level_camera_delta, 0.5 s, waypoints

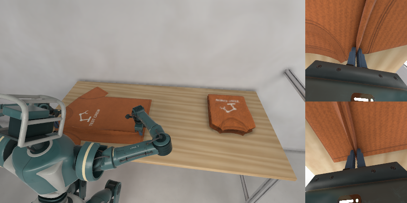R -112 936 729, 0 100 0, 13 0 99, 7. L -724 936 808, 0 100 -1, -14 -1 -99, 6. Base. Camera 1751, -2 67 74, 100 4 0

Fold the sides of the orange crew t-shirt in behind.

R504467516500499501501 L501468516501500501501 B500500500
